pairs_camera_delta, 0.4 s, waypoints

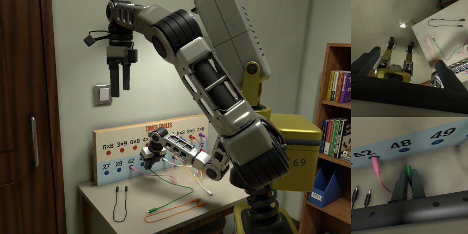R -131 237 1467, -30 75 59, 81 -12 57, 10. L -155 -79 871, -3 97 25, 9 -25 97, 110. Base. Camera 668, 3 -97 -25

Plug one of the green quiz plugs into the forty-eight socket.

R: position x=-10 y=-3 z=+13 rotation rx=+0.0 ry=-0.3 rz=+0.0 grip=-10 | L: position x=+0 y=+0 z=+0 | base forward=+0 left=+0 turn_left=+0.0
